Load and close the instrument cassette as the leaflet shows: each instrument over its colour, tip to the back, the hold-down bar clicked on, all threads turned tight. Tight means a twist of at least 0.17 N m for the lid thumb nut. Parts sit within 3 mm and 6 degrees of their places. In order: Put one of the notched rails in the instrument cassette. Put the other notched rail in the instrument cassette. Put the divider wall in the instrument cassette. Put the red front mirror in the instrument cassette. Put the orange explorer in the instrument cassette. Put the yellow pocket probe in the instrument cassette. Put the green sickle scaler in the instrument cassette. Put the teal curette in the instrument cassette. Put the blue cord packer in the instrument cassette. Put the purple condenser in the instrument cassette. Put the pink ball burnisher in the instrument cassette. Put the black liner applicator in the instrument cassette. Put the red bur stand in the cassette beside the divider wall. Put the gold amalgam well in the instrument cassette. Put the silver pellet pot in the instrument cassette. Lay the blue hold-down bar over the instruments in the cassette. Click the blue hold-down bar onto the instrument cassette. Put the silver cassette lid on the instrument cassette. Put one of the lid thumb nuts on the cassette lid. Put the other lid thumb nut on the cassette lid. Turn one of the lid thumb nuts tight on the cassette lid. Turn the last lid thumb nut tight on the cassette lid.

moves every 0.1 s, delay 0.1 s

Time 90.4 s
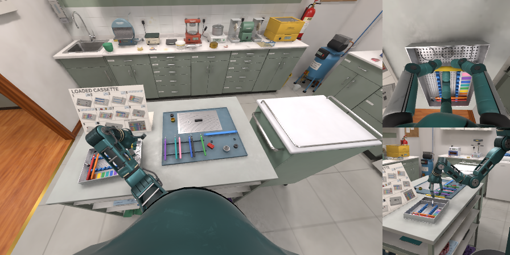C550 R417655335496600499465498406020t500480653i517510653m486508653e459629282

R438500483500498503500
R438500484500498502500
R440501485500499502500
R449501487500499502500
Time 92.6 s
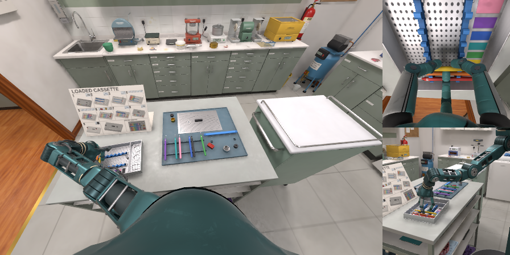C550 R376664325491600498469495405020t500480653i517510653m486508653e434606279

Rt500499500m499500500
Rt500498500i501501500m499501500
Rt500497500i502501500m498501500
Rt500497500i503502500m497502500
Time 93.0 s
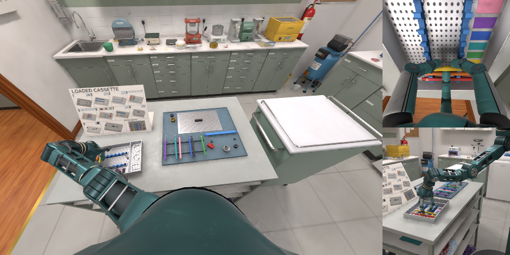C550 R376664325491600498469495405022t500479653i518510653m485508653e434606279

hold
Rt500499500
Rt500501500m497502500
R501500500t500501500
R502500500
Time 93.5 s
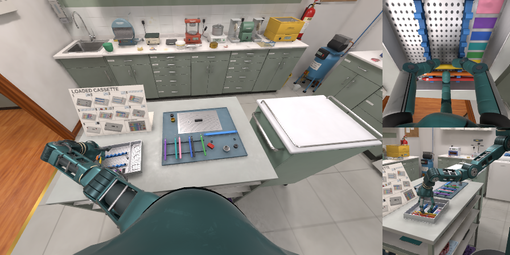C550 R376664325491600498469495405027t500477653i520512653m483510653e434606279

Rm498501501
R501497500
R501489500m500500501
R500483500m498501500
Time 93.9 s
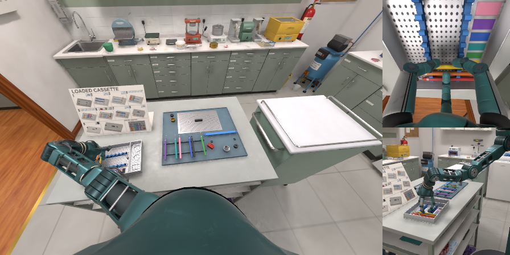C550 R376663325491600498469495405028t500477653i520512653m481511653e435607279

R500487500i499500500m499501499
hold
hold
hold
R500493500t500502499i498499499m502499499
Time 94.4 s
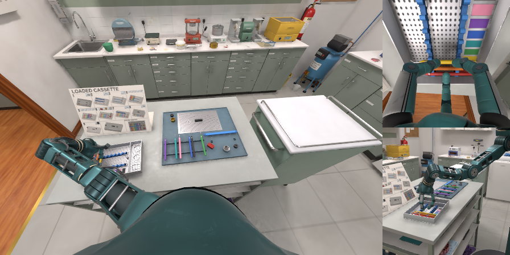C550 R376659325491600498469495405029t500477653i520511653m480511653e435607279

R502488501t500506498i493496497m507496497
R509490509499501500500t500502499i498499499m501499499
R519496520t500503499i495497498m504498498
R532500532498502500500t500499501i501501501m499501501
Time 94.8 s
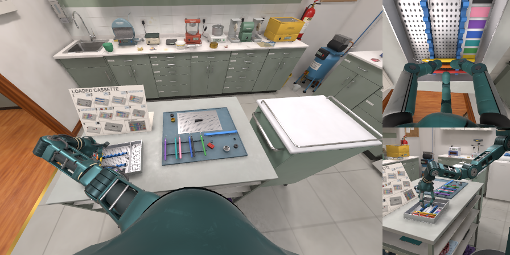C550 R379655328491600498468495405021t500481651i516509651m484509651e437607282

R544503540497502500500t500501500i499499500m501499500
R550504541497502500500t500504498i495497498m505497498
R552503538498502500500t500500501i502501501m499500501
R554503534498501500500t500501500i499500500m501500500
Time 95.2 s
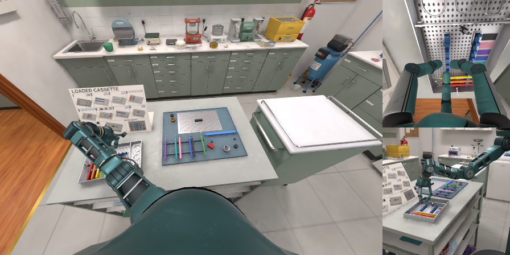C551 R398657344490599494465491407015t500483651i513508650m486508650e449614290

R556503532498501499500t500497502i504502502m497502502
R558502529499502499500
R560502526
R561502522500501500500
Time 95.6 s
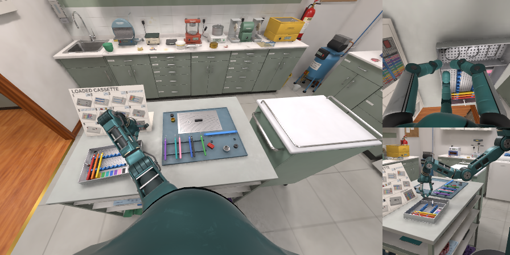C550 R423658357491599492463489408021t500481652i516509652m484509652e463620297

R562501518
R563501514
R563501511500501499500
R563500507501501499500
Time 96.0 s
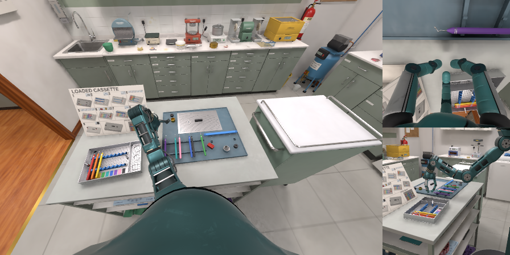C550 R447658364490599492463489408021t500481653i516509652m484509652e474625298

R564499504
R564499500501500498500
R564499496502501497500
R563499492502501497500
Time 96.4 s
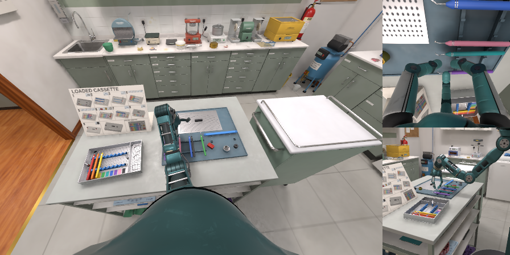C550 R475658366492599494462491408021t500481653i516509652m484509652e488631297

R563498488502500497500
R562497484503500497500
R559497482503500496500
R548498482502500496500
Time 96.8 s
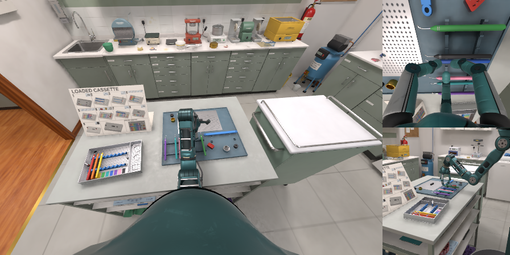C550 R503657360495600498461496408021t500481653i516509652m484509652e500636291

R535498485501501497500
R518499492
R505500498500500499500
hold
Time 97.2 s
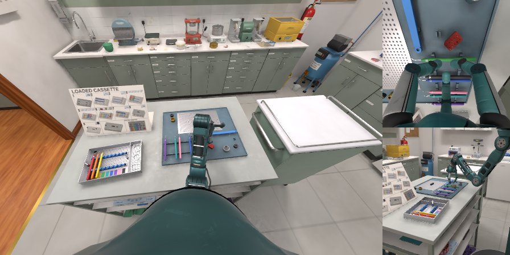C550 R519656354499600500460500408022t500481653i516510652m484509652e506639286

hold
R502508500500499500500
R503516501500498500500
R503517501
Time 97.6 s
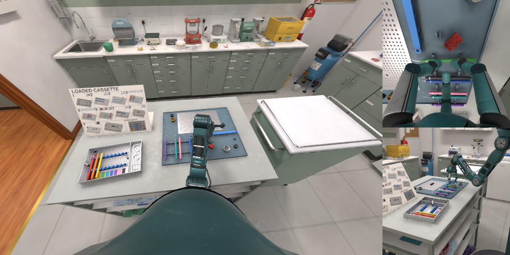C550 R520657354500600500461500408022t500481653i516510652m484509652e506639285

R501515500
R499512500
R498510500
hold
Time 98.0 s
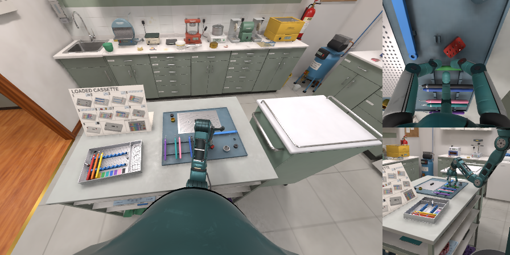C550 R520665355500600500462500408022t500481653i516510652m484509652e506641282

hold
R500500500
hold
Rm503498500
hold
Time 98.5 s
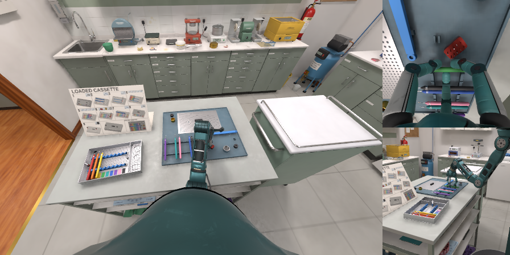C550 R520666355500600500462500408021t500481653i516510652m484509652e506641282

hold
Rm503498500
hold
hold
hold
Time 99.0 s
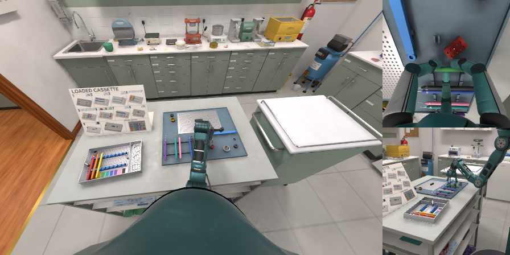C550 R520666355500600500462500408020t500480653i517510652m486508653e506641282

hold
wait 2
R500486500
R498473500
R490474498
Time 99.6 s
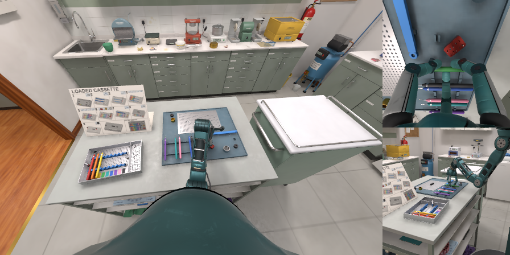C550 R520661355500600501462500408020t500480653i517510652m486508653e506641283

R478482495499499500500
R459490492499499501500
R443496489500499502500
R437500486499499502500
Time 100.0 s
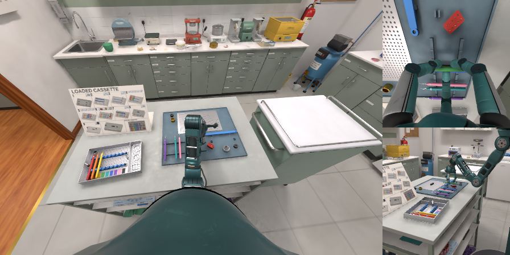C550 R506655352499600500463500407020t500480653i517510652m486508653e502639285

R436501485499499502500
R437501486499499502500
R438501487499499502500
R437500487
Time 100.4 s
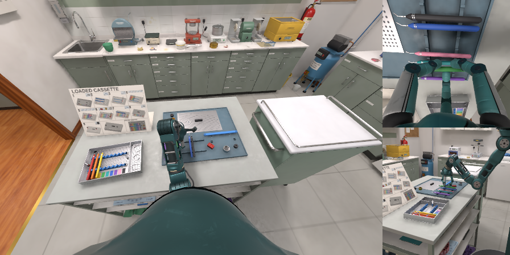C550 R478655346497600499464498407020t500480653i517510652m486508653e490640282

R437500486500498501500
R437499486500498502500
R437498486
R437498486
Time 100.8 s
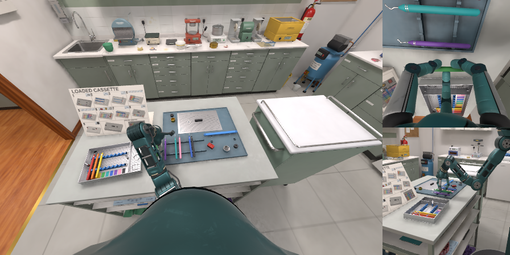C550 R451655340495600499466498406020t500480653i517510652m486508653e478638281

R437499487499499502500
R437499487
R437499487500499501500
R437499486500499501500
